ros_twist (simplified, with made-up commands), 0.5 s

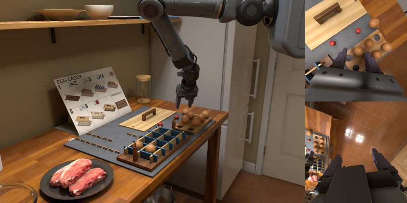R 390 -29 443, 0 0 -100, 0 -100 0, 94. L 300 448 132, 44 13 -89, 26 -96 -1, 54. Base. Camera -992 520 559, 95 6 -30, 6 -100 -1

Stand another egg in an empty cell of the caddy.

right_twist: {linear: {x: 0.000, y: 0.000, z: 0.000}, angular: {x: 0.00, y: 0.00, z: 0.00}}
right_gripper: {position: 0.094}
left_twist: {linear: {x: 0.042, y: -0.019, z: -0.065}, angular: {x: 0.00, y: 0.00, z: 0.00}}
left_gripper: {position: 0.054}
cmd_vel: {linear: {x: 0.000, y: 0.000}, angular: {z: 0.000}}
